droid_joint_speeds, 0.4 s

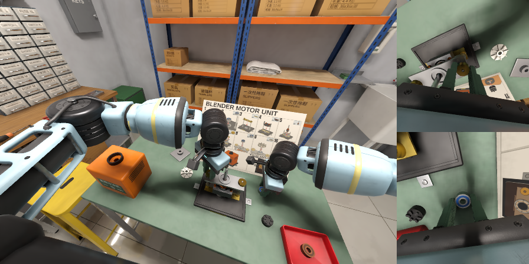R joints 112 37 -110 98 85 -70 -22, 498 -188 821, -1 0 -100, 100 -10 -1, 31. L joints 116 19 -95 100 91 -85 -140, 459 33 930, 0 0 -100, 66 75 0, 24. Torso joints 426. Base. Head 12 40. Camera 187 17 1344, 75 15 -64, 20 -98 0

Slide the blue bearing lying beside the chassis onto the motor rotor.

[0.00, 0.00, 0.00, 0.00, 0.00, 0.00, 0.00, 1.00, 0.01, 0.00, -0.01, 0.02, -0.02, 0.01, -0.96, 0.65, 0.000, 0.000, 0.000, 0.000, 0.00, 0.00]
